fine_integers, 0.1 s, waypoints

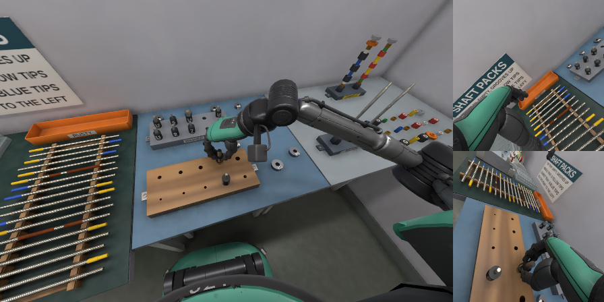R 400 -54 68, 1 2 -100, 48 88 2, 15, tips 14 32 124, 23 63 126, 6 63 125, -10 42 56, -22 42 51. L 408 385 247, 0 0 -100, -100 0 0, 96, tips 15 12 123, 21 -106 124, 4 -106 125, -13 -107 122, -28 -104 102. Camera 165 -15 420, 57 -14 -81, -18 -98 4
40043,-5377,6772,7690,30418,270,1548,1427,3248,12423,2331,6309,12550,572,6284,12521,-1013,4228,5627,-2175,4159,5137,40822,38494,24666,22217,-22201,11,9600,1505,1200,12308,2111,-10566,12424,396,-10619,12530,-1255,-10691,12154,-2815,-10440,10220

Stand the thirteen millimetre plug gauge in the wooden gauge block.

40063,-5368,6570,7688,30412,278,143,1596,4208,12181,2243,5717,12391,557,5792,12279,-1059,4179,5676,-2099,4061,5198,40830,38507,24660,22217,-22211,0,9600,1503,1197,12309,2112,-10564,12425,394,-10617,12530,-1257,-10692,12154,-2816,-10439,10221
